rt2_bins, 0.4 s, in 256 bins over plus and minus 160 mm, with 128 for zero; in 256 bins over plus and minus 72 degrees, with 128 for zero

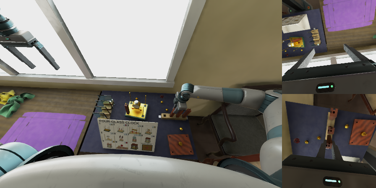R 488 -247 933, 0 0 -100, -100 0 0, 22. L 510 553 1307, 0 0 -100, 0 100 0, 128. Base. Camera 128 6 1635, 58 4 -81, 7 -100 0

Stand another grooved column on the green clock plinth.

0 128 139 169 128 128 135 255 128 128 128 128 128 128 0 128 128 128
